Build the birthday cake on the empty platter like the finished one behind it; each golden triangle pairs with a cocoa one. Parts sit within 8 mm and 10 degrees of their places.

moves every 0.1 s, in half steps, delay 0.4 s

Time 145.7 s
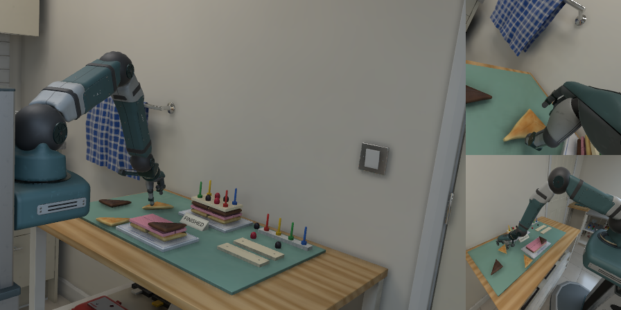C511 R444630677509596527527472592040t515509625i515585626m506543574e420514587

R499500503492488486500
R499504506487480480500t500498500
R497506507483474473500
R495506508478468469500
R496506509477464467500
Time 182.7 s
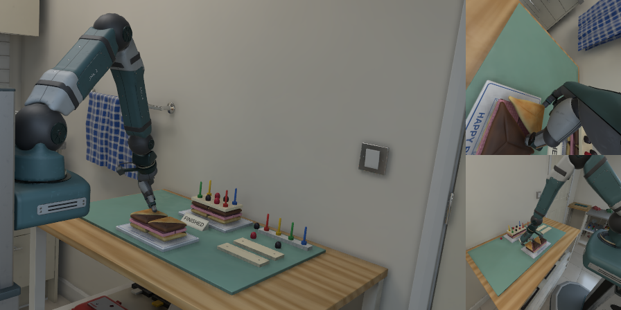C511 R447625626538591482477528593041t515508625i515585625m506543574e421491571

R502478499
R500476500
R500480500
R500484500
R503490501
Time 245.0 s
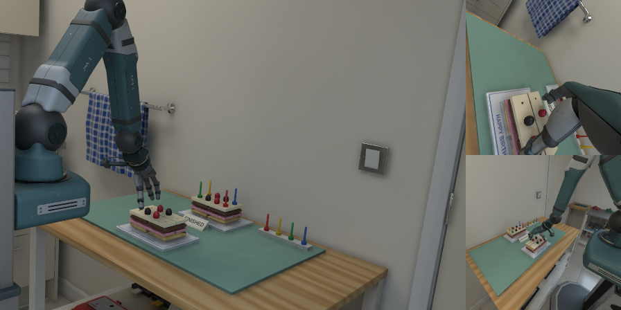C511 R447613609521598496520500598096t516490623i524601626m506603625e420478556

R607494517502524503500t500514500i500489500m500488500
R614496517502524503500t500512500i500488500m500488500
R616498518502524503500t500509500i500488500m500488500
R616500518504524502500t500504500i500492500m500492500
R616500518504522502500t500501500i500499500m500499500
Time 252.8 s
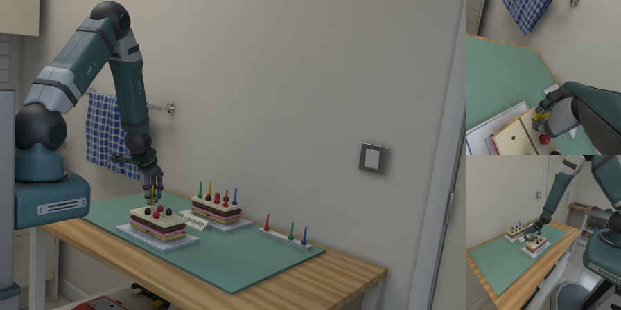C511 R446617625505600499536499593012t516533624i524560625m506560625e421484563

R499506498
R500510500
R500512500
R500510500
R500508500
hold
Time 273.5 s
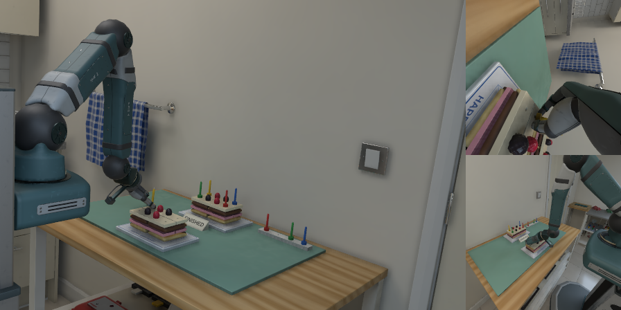C511 R446621625567568529460500592005t516532624i516561626m506544568e421494574

hold
hold
hold
hold
hold
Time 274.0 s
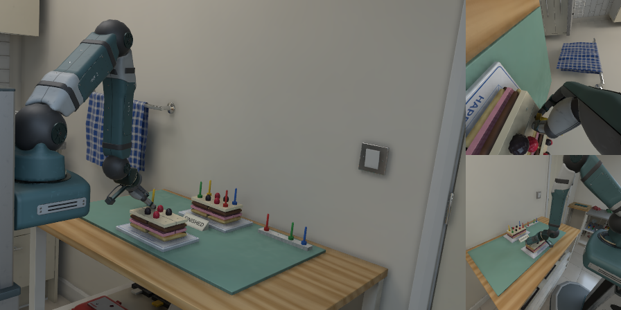C511 R446621625567568529460500592005t515532624i516561626m506544568e421495574

hold
hold
hold
hold
hold
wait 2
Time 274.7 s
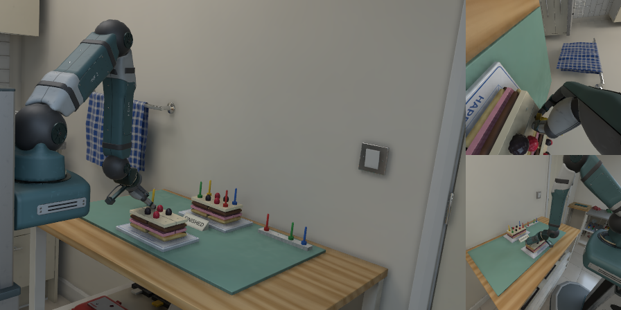C511 R446621625567568529460500592005t515532624i516561626m506544568e421495574

hold
hold
hold
hold
hold
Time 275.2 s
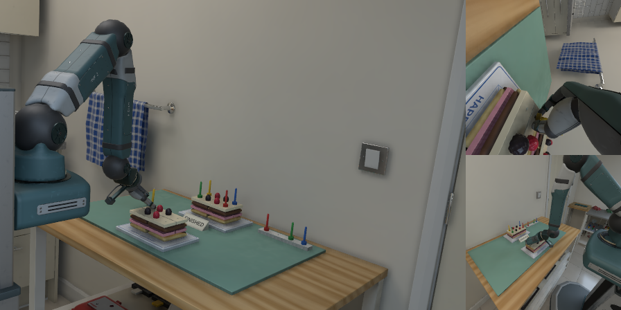C511 R446621625567568529460500592005t515532624i516561626m506544568e421495574

hold
hold
hold
hold
hold
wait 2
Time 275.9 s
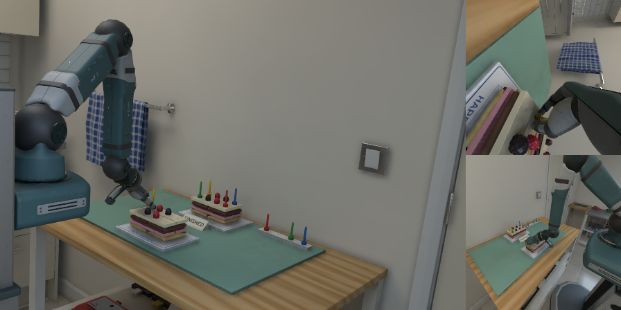C511 R446621625567568529460500592005t515532624i516561626m506544568e421495574

hold
hold
hold
hold
hold
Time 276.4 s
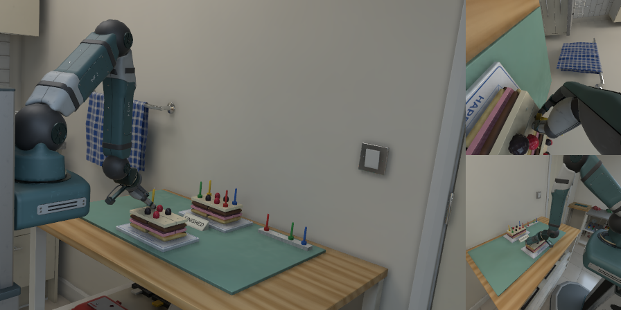C511 R446621625567568529460500592005t515532624i516561626m506544568e421495574

hold
hold
hold
hold
hold
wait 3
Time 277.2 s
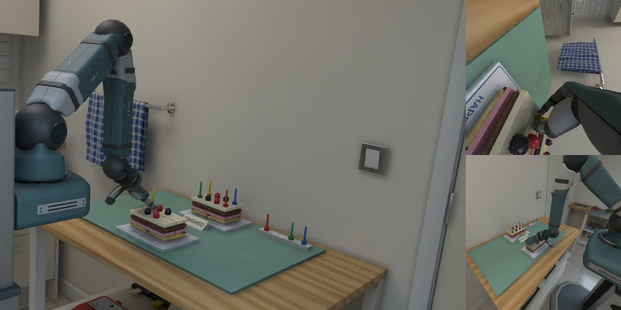C511 R446621625567568529460500592005t515532624i516561626m506544568e421495574

hold
Rt501503499i500497499
Rt500501500i500499500
Rt500498500i500502500
Rt500496500i500504500
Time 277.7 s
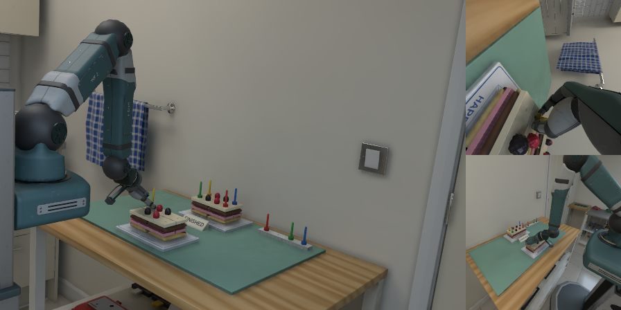C511 R446621625567568529460500592005t515532624i516561626m506544568e421495574

Rt500495500i500504500
hold
Rt500498500i500503500
hold
R500498500
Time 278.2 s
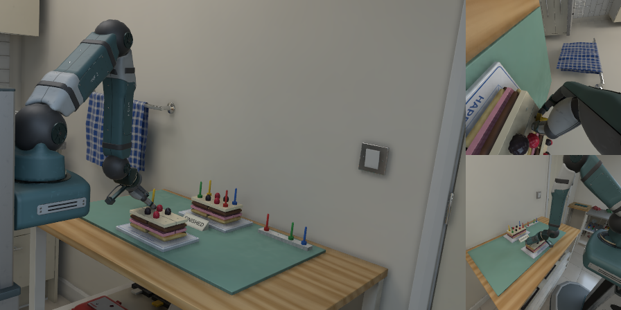C511 R446621625567568529460500592008t515530625i516563626m506544568e421495574

R500490500
R500480500m500500502
R502470499t500501500i499500500m500499503
R502462499i499499500m500499503
R500456500m500500502
R500456500m500500502
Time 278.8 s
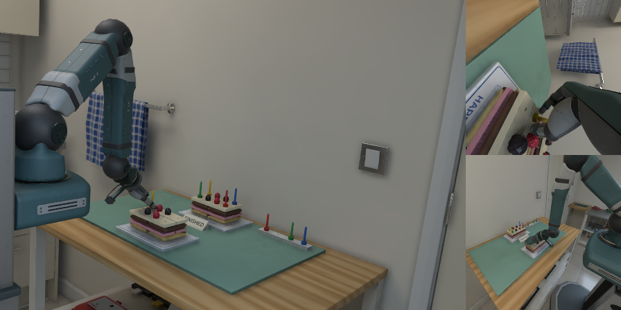C511 R446620625567568529460500592013t515527625i516567626m506544568e420493573

R500464500m500500502
R502474499m500500502
R502488499m500501502
hold
R500500500
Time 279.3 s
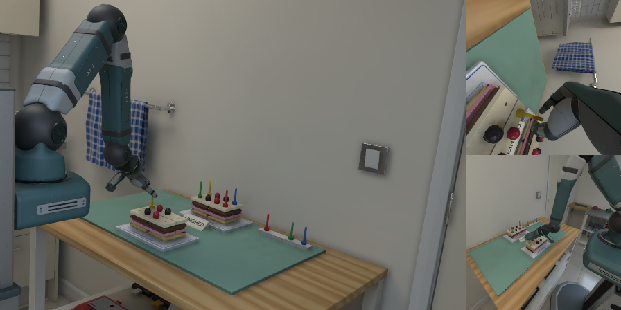C511 R446610625567568529460500592012t515528625i515566626m507543572e418485566

hold
Ri500501500
Rt500494501i500508501m499500506
Rt500481502i501520502m498505524
Rt500470501i503529501m497528545
Rt500468498i507530498m501559543
Rt500477496m502555525
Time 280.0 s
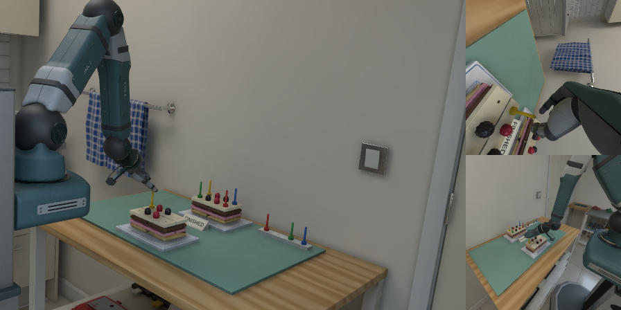C511 R446607625567568529460500592012t515528625i515567626m507544574e417483563

Ri503510497m501536505
Ri503505498m501514499
hold
hold
hold
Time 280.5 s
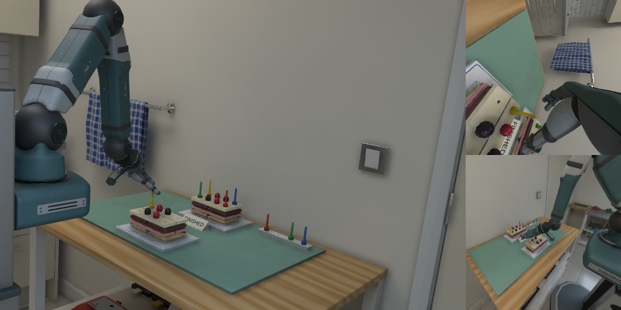C511 R446607625567568529460500592094t515491624i522602626m506598626e417483563

hold
R513484499499504503500t500508502i500498500m500495500
R529470498499510506500t500517502i500491500m500488500
R556468496500520512500t500516501m500488500
R583474494502530515500t500511500i500495499m500488500
R605482492503536520500t500510500i500493499m500488500
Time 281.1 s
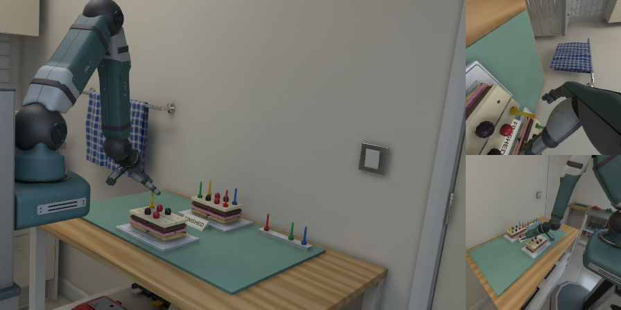C511 R446606625567569529461500592096t515488623i524601626m507606625e417482562

R619490491504540521500t500513500i500491500m500488500
R625496489505542523500t500512500i500490500m500488500
R626500488505542523500t500510500i500490500m500488500
R625506486506540522500t500509500i500489500m500488500
R625508486507540519500t500508500i500488500m500493500
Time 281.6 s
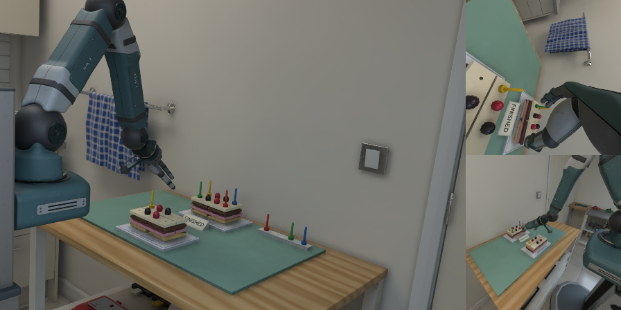C511 R466600623562577514485495599064t515509625i523589626m507587625e423479555

R627510485507538519500t500503500i500494500m500495500
R624514485507538519500t500500499m500499500
R624516485509536518500t500504499i500497499m500496499
R624518485509536518500t500500499i500498500m500499500
R624520485509536518500t500503499i500497499m500498499
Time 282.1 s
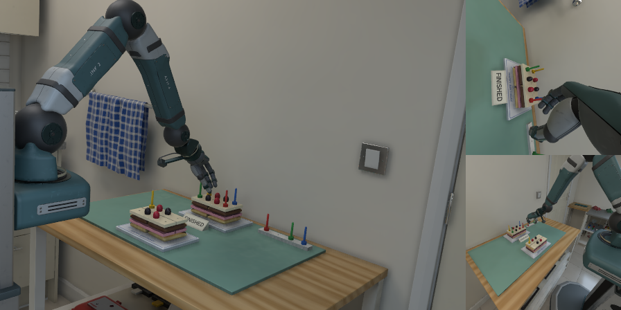C511 R499602620546589497524490597033t515524625i523572626m507571625e437486554

R623522486510534517500t500502500
R623524486511534514500m500499500
R622528484511532514500i500499500
R620532485511532514500t500501500
R615538485511530514500t500498501i500500501m500500501
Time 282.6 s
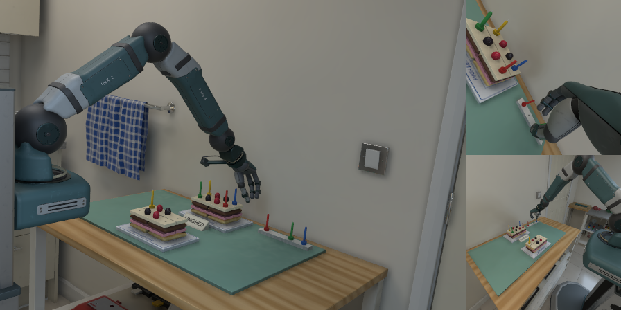C511 R532606617526596492557491582027t515526623i523568625m506568625e454501555

R600548488509526511500
R581556490508520509500
R546554495505512504500
R515546498
R502532499
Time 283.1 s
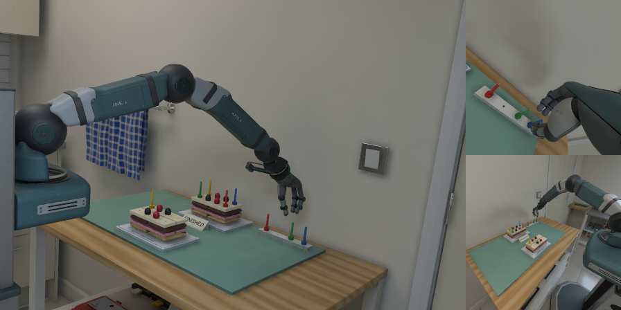C511 R560614614511599495578495563025t515527624i523567625m506567625e467522555

R500524500
R500516500500500500500
hold
hold
R500514500
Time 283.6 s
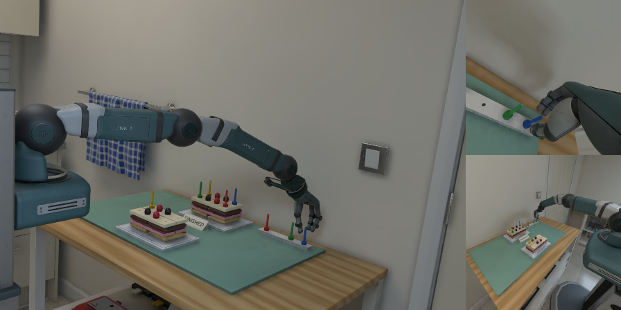C511 R571626612506600498584496554027t515526625i523567626m507568626e472546554

R500528500
R498532501
R498524501
R500518500
R500514500
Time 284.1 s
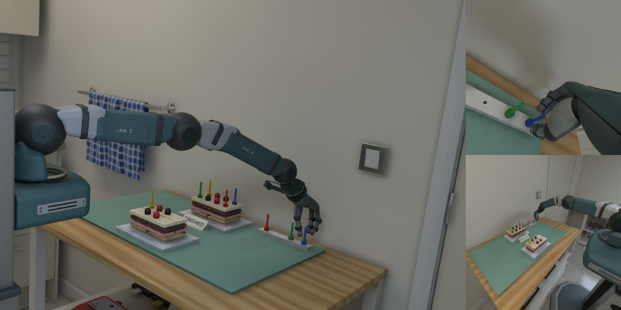C511 R571630612506600498584496554027t515525625i523567626m507568626e472551554

hold
R500502500
hold
hold
Rt500507500i500494500m500494500
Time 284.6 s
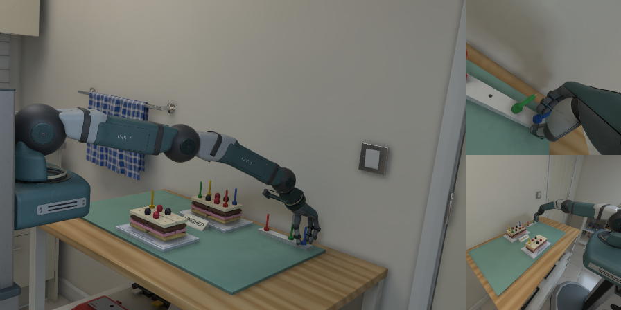C511 R571635612506600498584496554027t515525625i523567626m507568626e472556554

R500498500
Rt500506500i500494500m500494500
Rt500506499i500493499m500494499
Rt500506500i500494500m500494500
Rt500501500m500499500
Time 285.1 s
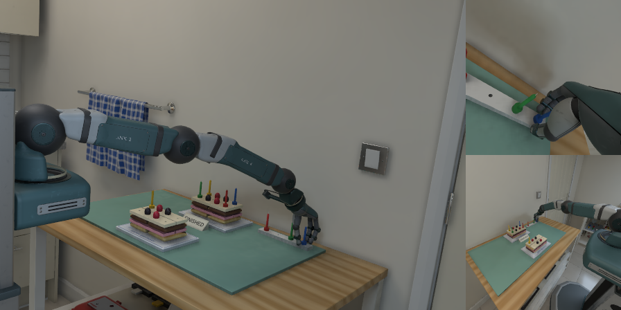C511 R571635612506600498584496554025t515527625i523566626m507566626e472557554

Rt500504499i500499499m500499499
hold
Rt501505498
hold
hold
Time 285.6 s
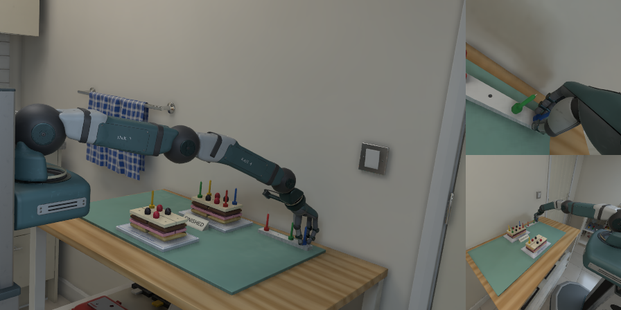C511 R571635612506600498584496554012t515532625i524558626m507560626e472557554

hold
R500488500
R496476498
R480470486
R464468475
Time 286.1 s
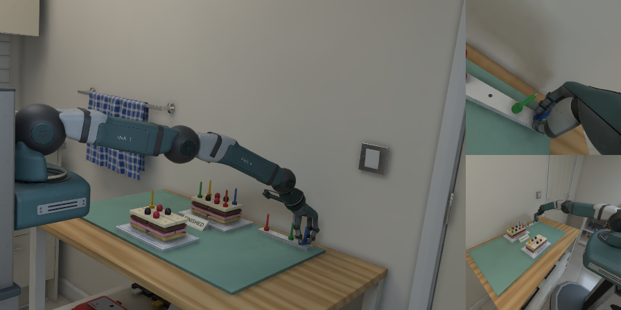C511 R571635612506600498584496554012t515533624i524559625m507560626e472557554

R447470464
R428474455
R410478449
R401478453
R399480459
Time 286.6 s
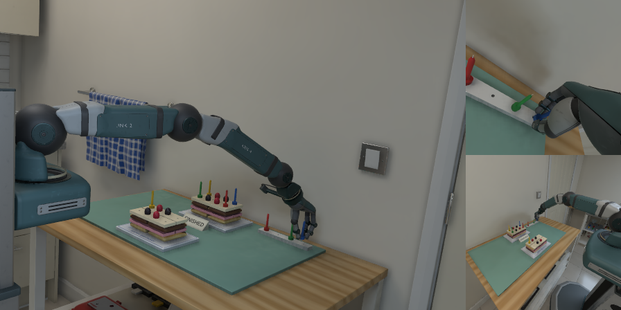C511 R567630610507600498584496554012t515533624i524560625m507560626e472539554

R396482465499498503500
R393484472499496503500
R393482479498492501500
R394482488498490501500
R392484496498490504500
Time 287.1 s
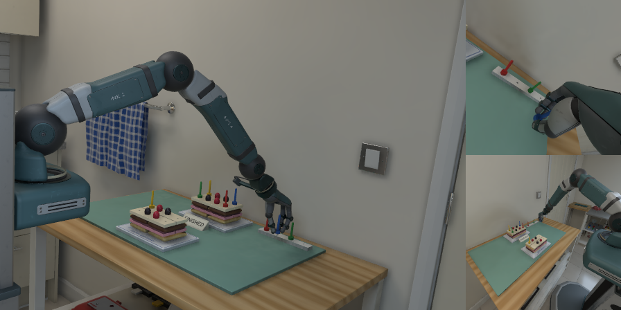C511 R541622596507600498584495554012t515533624i524560625m507560626e461505549

R390486504499488503500
R391486513499486503500
R391486522499484503500
R394488530499480503500
R394490534498478501500
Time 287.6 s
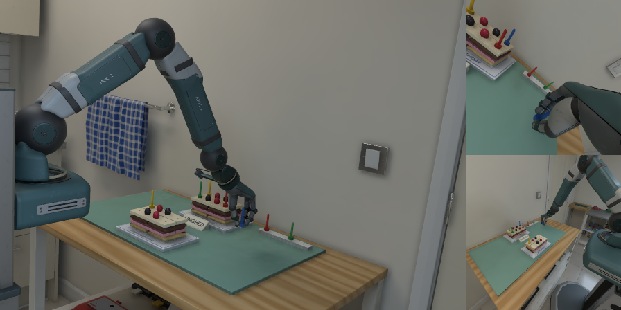C511 R515617592507600498580495560012t515533624i524560625m507560626e451492547

R396490541498478501500
R406496541499478503500
R427508538501482502500
R451518528501488502500
R474520516
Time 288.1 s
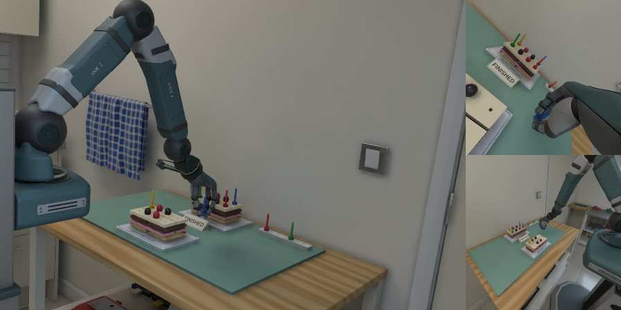C511 R484613598507600499567496574012t515533624i524560625m507560626e435481549

R491516505
R498508504
hold
hold
hold
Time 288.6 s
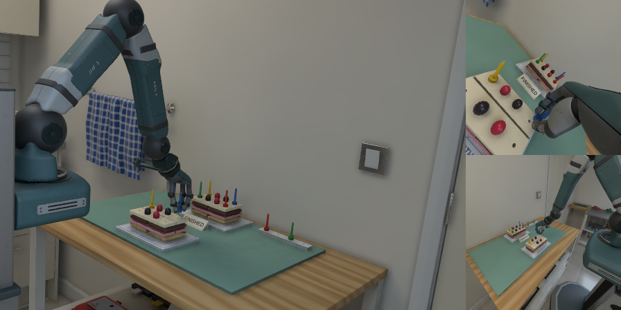C511 R470616605507600500559496581012t515533624i524560625m507560626e432483554

R499502498
R501506497
R502508499
R500510500
R500510500
R500510500
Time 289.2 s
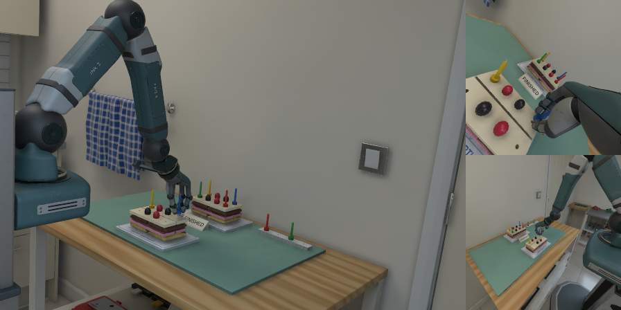C511 R470617605506600500559496581012t515533624i524560625m507560626e432483555

R500508500
R500506500t501503500m500497499
hold
hold
hold
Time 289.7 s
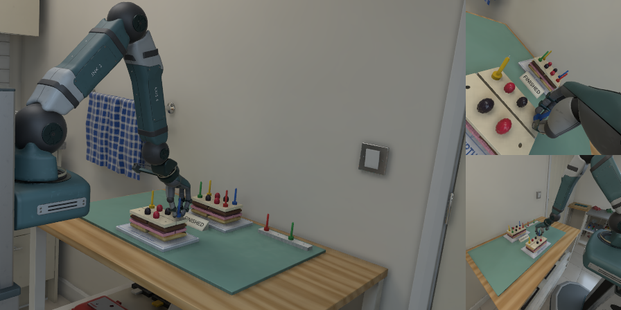C511 R470619605506600500559496581012t515533624i524560625m507560626e434485556

Rt500503499m500499499
Rt500501500i500499500m500499500
Rt500499500i500501500m500501500
Rt500497500i500504500m500503500
Rt500495500i500506500m500506500
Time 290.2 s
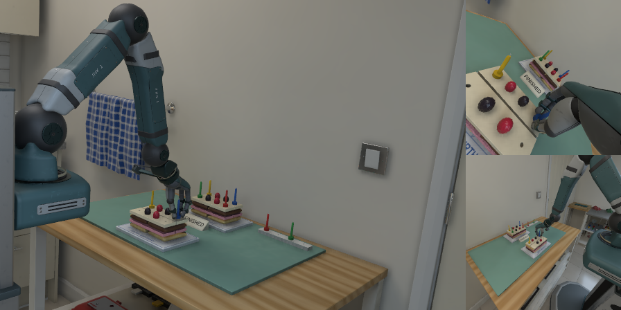C511 R470620605506600500559496581012t516533625i524559625m507559625e434485557

hold
Rt500498499
hold
R500498500t499501500
R500492500t499500500
